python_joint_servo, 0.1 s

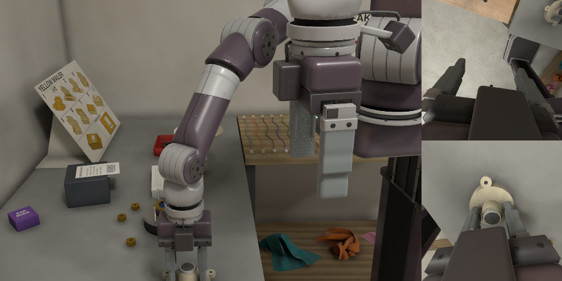R joints -47 76 16 46 0 42 -37, 418 191 863, 0 0 -100, 99 -10 0, 46. L joints 51 -1 31 96 0 55 -51, 277 461 1195, -1 0 -100, 0 -100 0, 94. Torso joints 844. Base. Camera 429 900 1399, -8 -93 -36, -99 10 -3
right.servo_j([-0.814, 1.326, 0.281, 0.797, 0.001, 0.728, -0.653])
right.gripper.move(0.046)
left.servo_j([0.895, -0.023, 0.537, 1.667, -0.005, 0.963, -0.892])
left.gripper.move(0.094)
torso.move(0.844)
base.move(0.000, 0.000, 0.000)

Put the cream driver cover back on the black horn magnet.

right.servo_j([-0.814, 1.325, 0.282, 0.799, 0.001, 0.729, -0.653])
right.gripper.move(0.025)
